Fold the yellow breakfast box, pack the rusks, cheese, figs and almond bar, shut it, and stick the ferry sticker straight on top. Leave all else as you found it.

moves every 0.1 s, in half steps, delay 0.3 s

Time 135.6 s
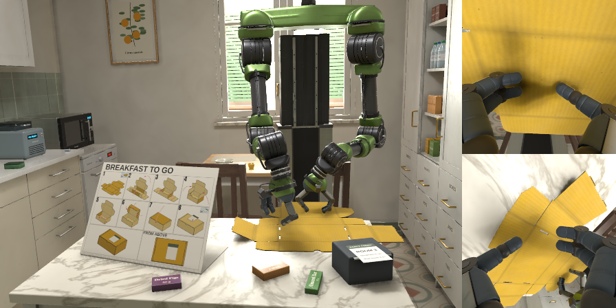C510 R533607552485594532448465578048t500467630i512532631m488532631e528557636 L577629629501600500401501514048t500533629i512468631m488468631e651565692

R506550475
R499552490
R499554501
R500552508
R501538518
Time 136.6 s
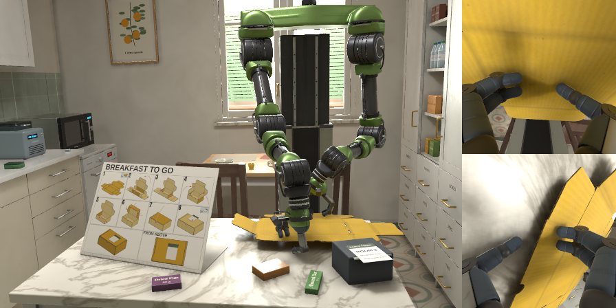C510 R540624544481589542464454581048t500467630i512532631m488532631e534544617 L577632629500600500401500514047t500533629i512469630m488468631e651565692

R503500531 L500486503i500499501
R501498518500500500500 L500470503
R501498507 L500448500i500499500
L497428494
L490424467500498503500i500500499
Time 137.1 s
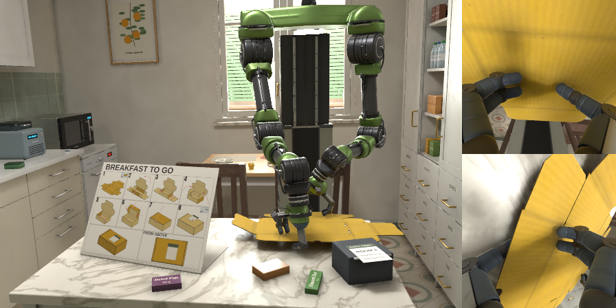C510 R541624552481589542464454581048t500467630i512532631m488532631e534552627 L577631629500600500401500514048t500533629i512468631m488468631e651565692

L481430435
L471454402500496503500i500501500
L465474382501494501500
L463490374501494501500
L461494370500494503500
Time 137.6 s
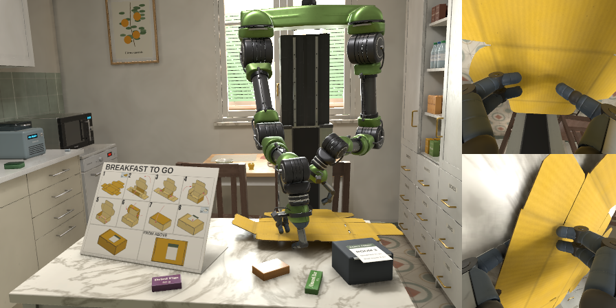C510 R541624552481589542464454581048t500467630i512532631m488532631e534552628 L575618623499600500401499513048t500533629i512468631m488468631e648566690

L463496371
L464496378499494501500
L475496415499496501500
R500498503 L486498455
hold
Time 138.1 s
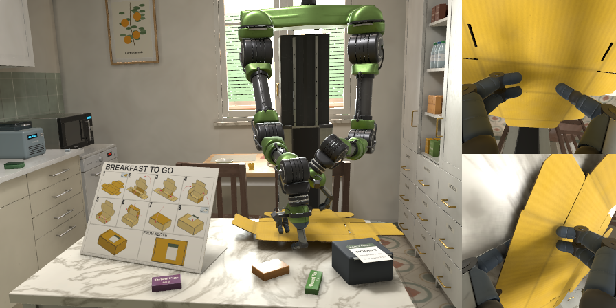C510 R541624552481589542464454581048t500467630i512532631m488532631e534552628 L567616597497600501400497509048t500533629i512468631m488468631e633567670

hold
hold
hold
hold
hold
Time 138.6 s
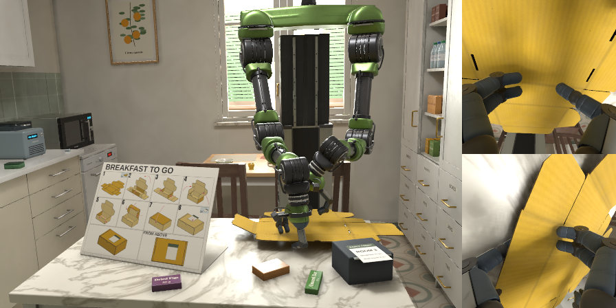C510 R541624552481589542464454581048t500467630i512532631m488532631e534552628 L565616588497600501400497508048t500533629i512468631m488468631e628566661

R500498500
R500498500
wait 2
L494498480
L489498463500498500500
L489498463
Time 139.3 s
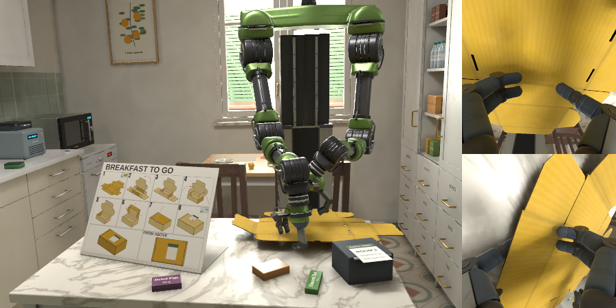C510 R541624552481589542464454581048t500467630i512532631m488532631e534552628 L565616588497600500400497508048t500533629i512468631m488468631e628566661

R499500501
hold
R500498503 L501498501499500501500
hold
hold
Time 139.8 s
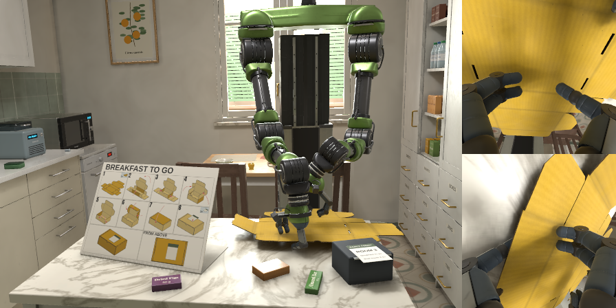C510 R540624552481589542464454581048t500467630i512532631m488532631e534552628 L563616583497600501400497507048t500533629i512468631m488468631e626565657

hold
L499516504500498500500
L497534508
L496548513500496500500
R500496503 L496550513
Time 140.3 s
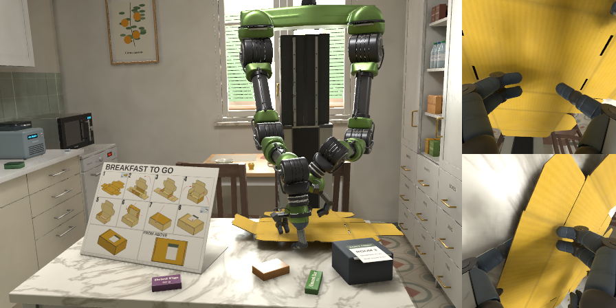C510 R540624552481589542464454581048t500467630i512532631m488532631e534552628 L563616583496600500400496507048t500533629i512468631m488468631e626565657

R501484507500498500500 L499544510
R501470513499494499500 L501536507
R503456523499494496500 L501528504
R501452533499494490500 L501528504
R503452542499494484500t500501499 L500528503i500499501
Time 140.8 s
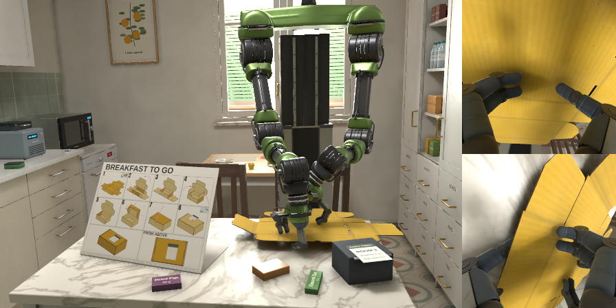C510 R540624552481589542463454581048t500467630i512532631m488532631e534552628 L562624585497600500400497505048t500533629i512468631m488468631e626565658

R503460551499494479500 L501532504i500499502
R503468557497494477500 L501528504i500499503
R503476559497494477500t500504498 L501526504
R503486559497492477500t500505498 Lt500501502m500500502
R502498562499492476500t500506498 Li500499504m500500503
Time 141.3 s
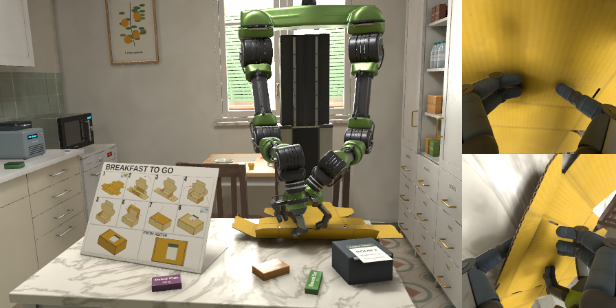C510 R541616558486591540457458580051t500464630i512532631m488532631e532557636 L562628584496600499400496505047t500533629i512468629m488468629e626565658

R502510562499494476500t500506498
R503522559499494479500t500506498 Lm500500503
R503530554t500506499 Lt500501502i500498504m500500503
R503534548 Lm500500504
R503526534 Li500498504
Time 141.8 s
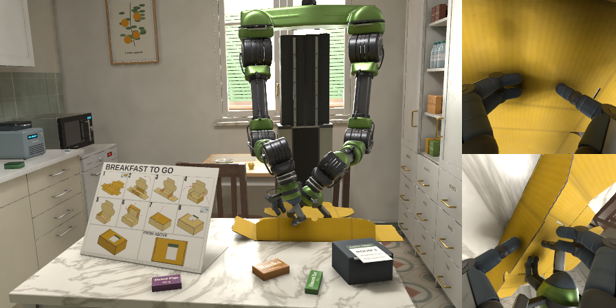C510 R542613570499593537447468579050t500465629i512532631m488532631e529563649 L562629584496600500400496505047t500533629i512468629m488468629e626565657

hold
R500514517
Li500497505
Rt500504501 Lm500499504
hold
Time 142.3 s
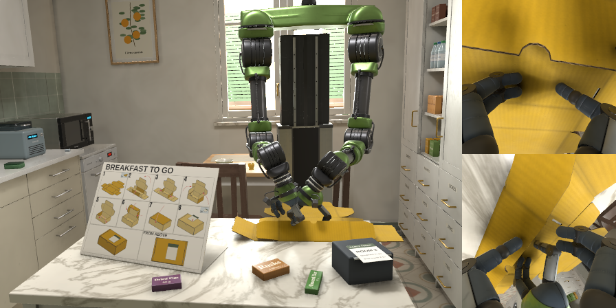C510 R543617576505593535445473579048t500467628i512532631m488532631e528565657 L562628584497600500400497505047t500533629i512468630m488468630e626565657

R501516516
R503520520t500504502
R504526524 Lt500502501
R504530527 Li500496504
R504530527
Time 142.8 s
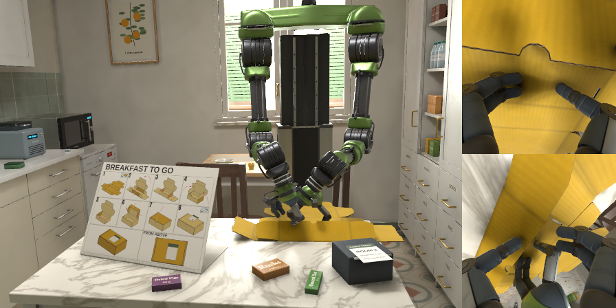C510 R543617576505594535445474579048t500467628i512532631m488532631e528565657 L562628584497600500400497505047t500533630i512469630m488468630e626565657

Rt500503502
hold
Rt500502503
Li500495504
Rt500501504
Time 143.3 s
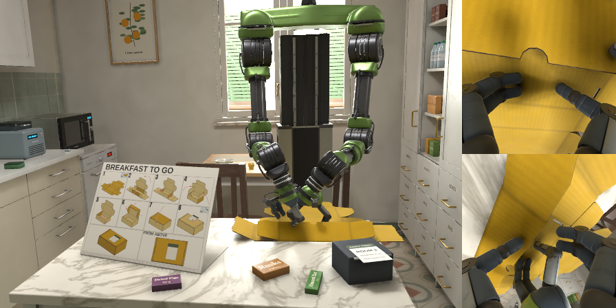C510 R543618577506594534445475580047t500468628i512532631m488532631e528565658 L562628584497600500400497505047t500533630i512468630m488468630e626565657

R501522521 Lm500498504
R501510513 Lt500503501
R500498500
R500486486t500501503
R499478470507498507500
R496474456507500513500t500500501 Li500494504
R496472445504504518500
R496468439504504521500t500498500
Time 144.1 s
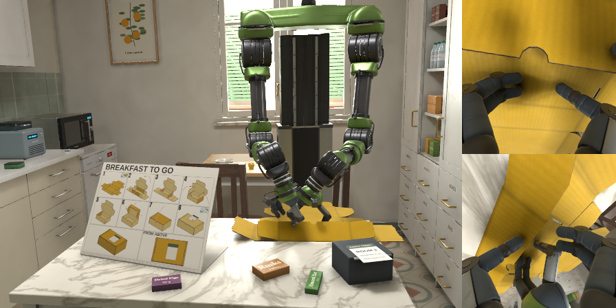C510 R543617576505593535445473579047t500468631i512532631m488532631e528565656 L562628584497600500400497505047t500533630i512468630m488468630e626565657

R496460439503506520500t500498499
R497450449501504516500
R499444462500504511500t500499498
R497456477 Li500493504
Rt500500499 Lm500497504
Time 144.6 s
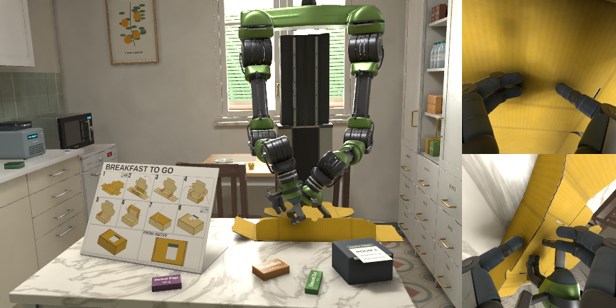C510 R542611566496592539450465579048t500467632i512532631m488532631e529561644 L562628584497600500400497505047t500533630i512468631m488468630e626565657

R499490496
hold
R500500500
hold
hold
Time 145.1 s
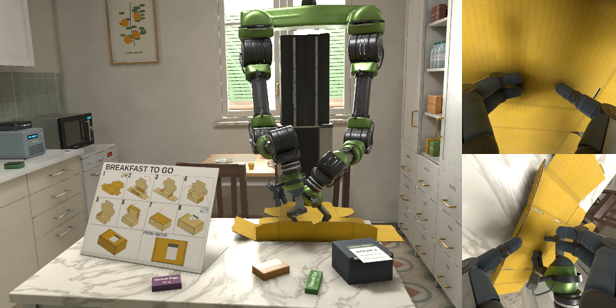C510 R541603561492592539453462580048t500467630i512532631m488532631e530558638 L562628584497600500400498505048t500533630i512468631m488468630e626565657

hold
R499502499 Li500493504
R499502499 Lt500503501
hold
Li500492504
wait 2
R497500500494492494500
R493498499487484487500 Lt500503500
R486496497480474477500
R480496494473466470500
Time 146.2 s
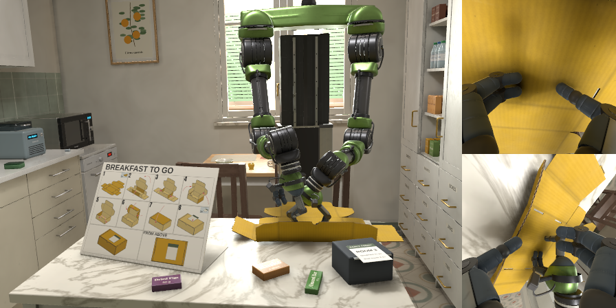C510 R541603561492592539453462580048t500467630i512532631m488532631e530558638 L562628584498600500400498505048t500533630i512468630m488468630e626565657

R476494493468460464500
R475496494465458462500 Lt500500501
R476494493465458462500
R476496493465458462500 Lt500499501
R476496493465458462500
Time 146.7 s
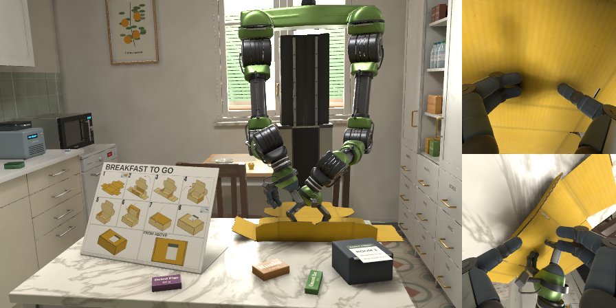C510 R538603559502597522432485572048t500467630i512532631m488532631e527561644 L562628584498600500400498505051t500535629i512468630m488467630e626565657

R476496493463456460500 Lt500499500
R475496491463458460500 Lt500498500
R472498489463460460500 Lm500499504
R465502484462468459500
R456508476463482457500 Lt500498500
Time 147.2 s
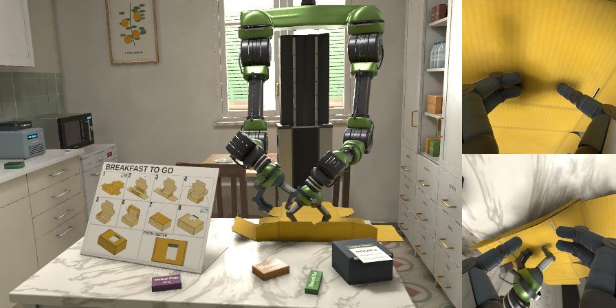C510 R534602558526597501414522547048t500467630i512532631m488532631e521562649 L562628584498600500400498505050t500535630i512467631m488467630e626565657

R448520467469508460500
R442528459478532463500 Lt500498500
R449542460485544467500 Lt500498500m500500504
R463554469489544474500 Li500494504
R489560486492532483500
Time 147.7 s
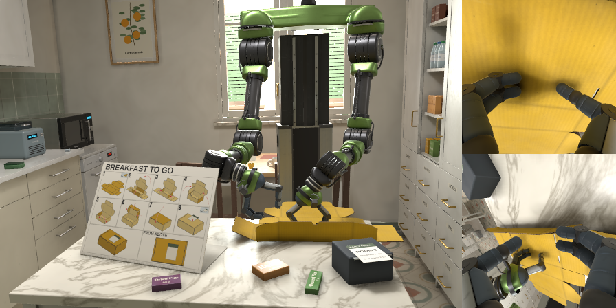C510 R526603553553583483421555526048t500467630i512532631m488532631e515561647 L562628584498600500400498505049t500534630i512467631m488467630e626565657

R510556501
R524538524500504497500
R527516544501494499500 Lm500501504
R528498562504484499500
R531490571504476499500
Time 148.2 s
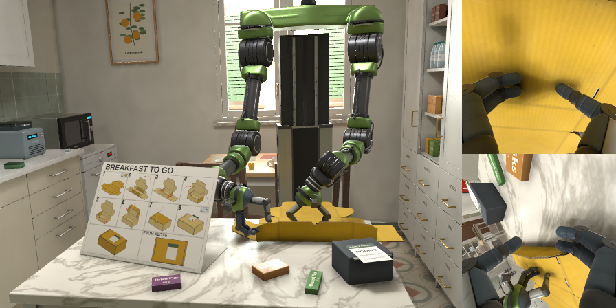C510 R521613548558573465438568538048t500467630i512532631m488532631e513562649 L562628584498600500400498505049t500533630i512467631m488467630e626565657

R543488570506470497500
R556488563509470497500 Li500494504
R569490547513478499500m500499500
R579492534516490501500 Li500495504m500501504
R586496527520506503500
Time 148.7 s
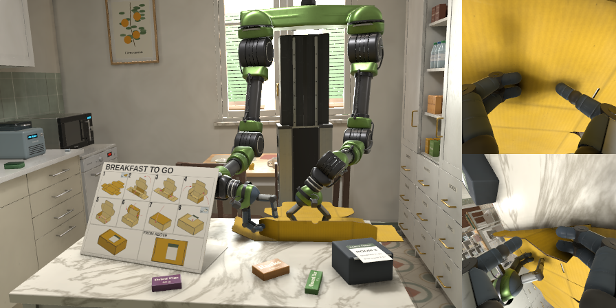C510 R528613561563573474434568531049t500467630i512532631m488533631e516564656 L562628584498600500400498505048t500533630i512467631m488467630e626565657

R586498522521520504500 Lm500502504
R583502502523530506500
R574506478521532507500
R560510455520530506500
R544510448516524504500
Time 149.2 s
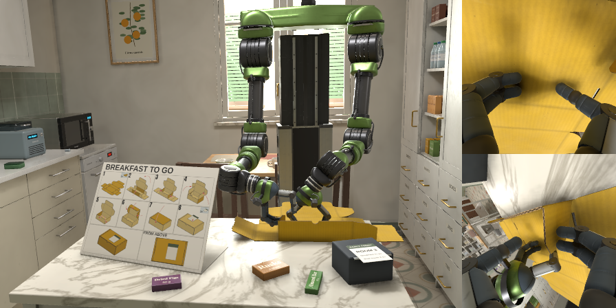C510 R544612568562577484432563539049t500467630i512533631m488532631e522566663 L562628584498600500400498505048t500533630i512468631m488467631e626565657

R527508459
R511504480
R496498510497498500500 Lt500500499
R481494532493492499500 Lt500500499i500494503m500501503
R467490546487482496500 Lt500501500
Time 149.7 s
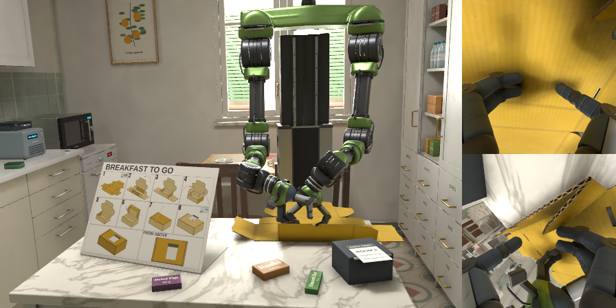C510 R555614560557581484438554557049t500467630i512533631m488532631e525566664 L562628584498600500400498505047t500533630i512468631m488468631e626565657

R454490548483476494500
R445492532482474493500i500499499 Li500493504
R441498511482474493500 Lm500500504
R445500495484476493500
R449500488486478494500 Lt500501501
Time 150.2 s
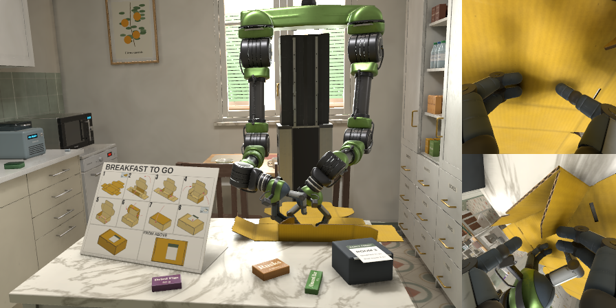C510 R549612567560579483435560547048t500467630i512532631m488532631e524567667 L562628584498600500400498505047t500533629i512469630m488468630e626565657

R455500491487480496500i500501501 Li500492504
R460498497489482497500
R473500498492488497500 Lm500500504
R486500500
hold
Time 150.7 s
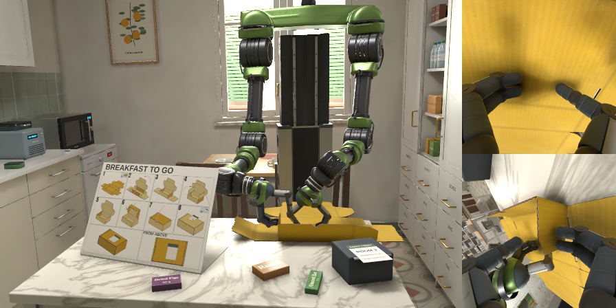C510 R539612566566574484432567529048t500467630i512532630m488532631e520565660 L562628584498600500400498505047t500533629i512468630m488468630e626565657

Lm500500504
Lt500502501
hold
R510496496504504501500
R528490489510512504500 Li500492504m500499504
R550488488516520507500
R568492498520526509500
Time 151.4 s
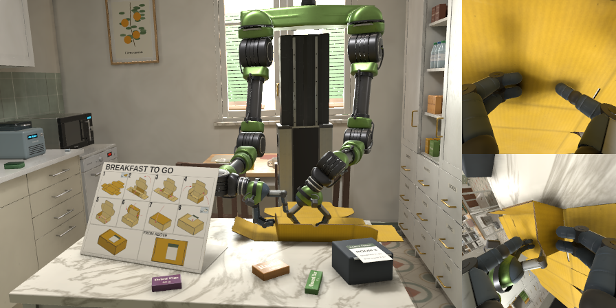C510 R536611566567573485431568525048t500467630i512532631m488532631e518565657 L562628584498600500400498505047t500532629i512468630m488468630e626565657

R575498496521532507500 Lt500503502
R572508479524534507500
R560514458520532506500 Li500492505
R546520444516524504500
R530520451i500499500
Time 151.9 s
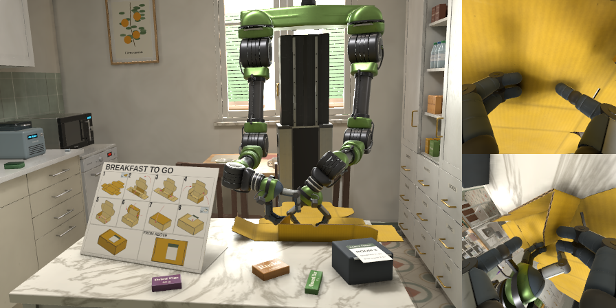C510 R547610565561578484433561543049t500467630i512533631m488532631e522566663 L562628584498600500400498505047t500532629i512468630m488468630e626565657

R516512468
Lt500503501i500491504
hold
Ri500499499
hold
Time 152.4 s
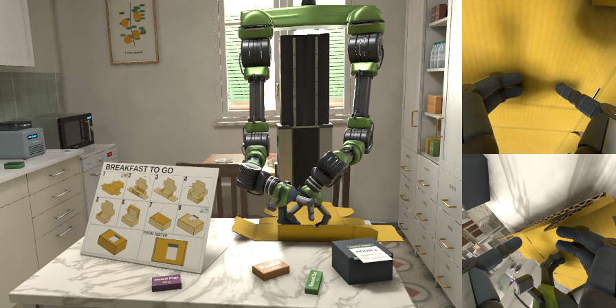C510 R555614556557581484438554557048t500467630i512532631m488532631e524566660 L562628584497600500400497505047t500533630i512468631m488468630e626565657

hold
Lt500504501
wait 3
R491494514497498500500 Lt500502501
R483486528496494499500
R470480544490486496500i500500501
R460478548486478494500
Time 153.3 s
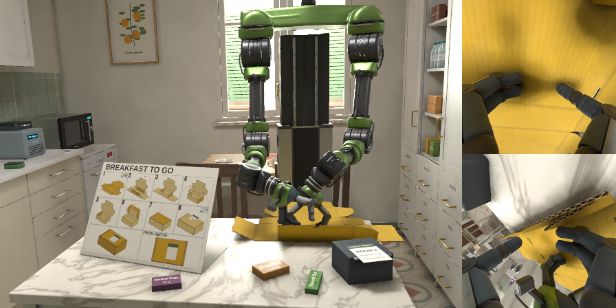C510 R555614556557581484438555557048t500467630i512532630m488532631e524565659 L562628584498600500400498505049t500534630i512468631m488468630e626565657

R449484536483474494500
R443488517483474494500 Lt500501500
R446494500484476496500
R448498490486478494500
R453500490487480496500
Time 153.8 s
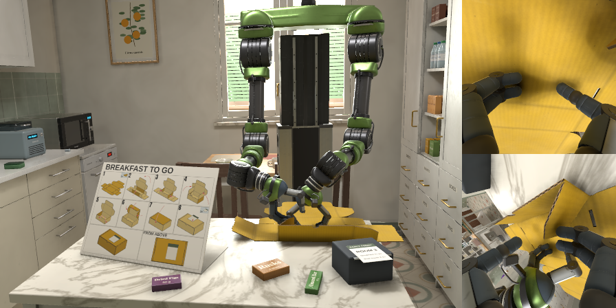C510 R548610564561578484434561544048t500467630i512532631m488532631e523566664 L562628584498600500400498505049t500534630i512468631m488468630e626565657

R456500493487482496500
R458502497490486496500 Lm500500504
R459502498493490499500 Lt500500501
R470502498
hold
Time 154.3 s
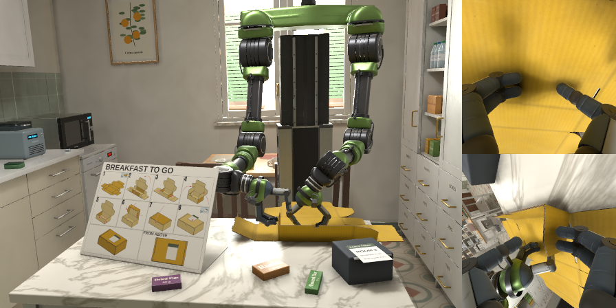C510 R538609563566574485431567528048t500467630i512532631m488532631e519564656 L562628584498600500400498505049t500534629i512468631m488467630e626565657

hold
hold
R500500500
hold
R503500497 L506524503
R510500493500498500500 L513524501500498503500 B499499496
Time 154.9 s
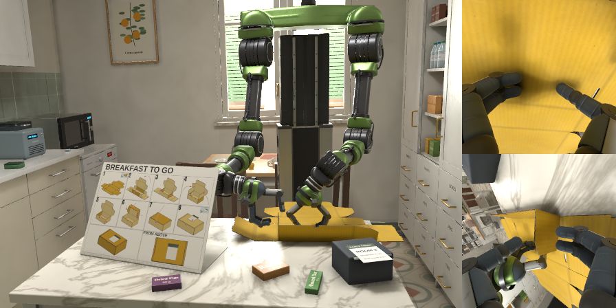C510 R533609563566573485430568524048t500467630i512532631m488532631e516563653 L562628584498600500400498505049t500534630i512467631m488467631e626565657

R521500487500496500500 L521524496500496503500m500501504 B498499492
R531500483500494500500 L530524493500494503500t500499500 B497499487
R540500478500492500500 L535524490501492501500t500500501 B496499484
R547500473500490500500 L542524489503490503500t500501500i500493504 B495498481
R551500469500490500500 L547524488501490504500t500501500m500503503 B494498480
R554500469500490500500 L548524486501490504500i500495504 B494498479
R555500471500490500500 L547524488501490504500m500504503 B495498480
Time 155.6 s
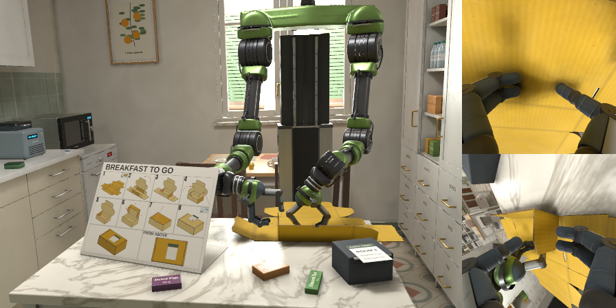C510 R532610563566573485430568524048t500467630i512532631m488532631e514562654 L562628584498600499400498505049t500532630i512466631m488466631e625565657

R552500471499490499500 L545524489501490504500i500496504m500505503 B495498481
R547500473499492499500 L541524490501490504500 B496499484
R537498478500494500500 L534524495i500497504m500506503 B497499487
R527500485500496500500 L525524497501494504500 B498499491
R516500490500496500500
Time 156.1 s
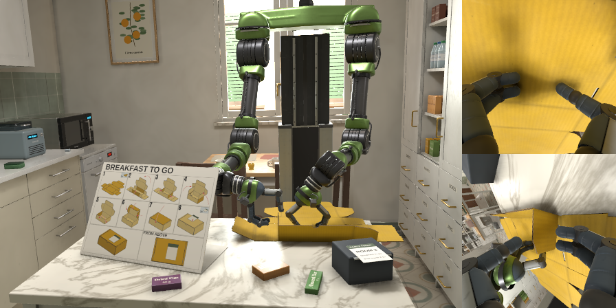C510 R532610563566573485431568524048t500467630i512532631m488532631e511560654 L562628585498600500400498505051t500533630i512466631m488465631e624566658

R507500496 L508524503
R504500499 Li500495503m500504502
hold
Lt500499500
hold
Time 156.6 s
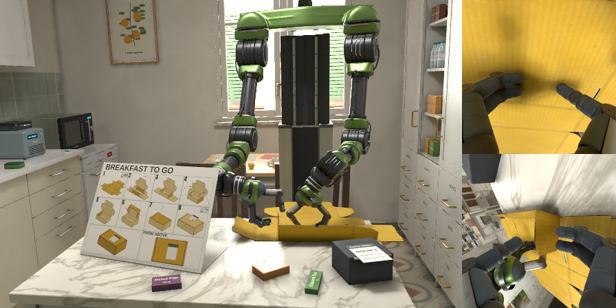C510 R533609562567573486431568523048t500467630i512532631m488532631e510558653 L562628584498600500400498504048t500534630i512468631m488468631e623566658

R500500500 Lt500498500i500493504
hold
Lm500502503
Li500492504
hold
Lm500501503
Li500491504
Rt500498502i500502502m500502502 L500500500500500500500
R499486501t500496505i500504505m500504505 Lt500498500
R494468503 Lt500499500m500500503
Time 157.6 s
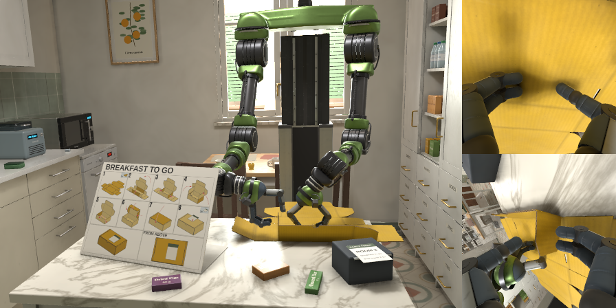C510 R533609562567573486431568523048t500467630i512532631m488532631e510558653 L563628584497600500400497504047t500533629i512469630m488469630e624566659

R490464530497498503500 Lt500501500
R487476566496494507500 Lm500500501
R487498600494494508500 Li500495501
R488516619496494510500 Li500496501m500499500
R491522627499504510500 L504494501i500497501
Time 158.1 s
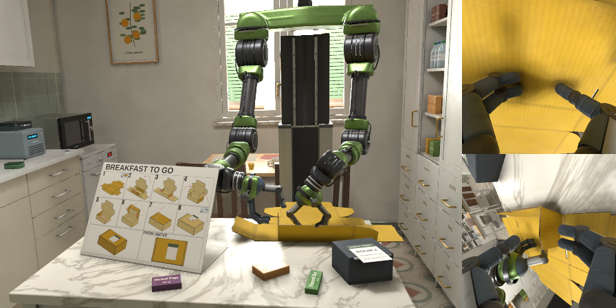C510 R532605564566574486430568523056t500463635i512536636m488536636e511559655 L562628584498600500400498504048t500532629i512465632m488469632e624566659

R495522629504516507500 L504482501m500499499
R498520632508526506500 L497476480i500499500
R502518633513534504500 L488478453i500503498
R504518632513536504500 L479492433500500503500i500505498m500500499
R504518629513536504500 L478506429
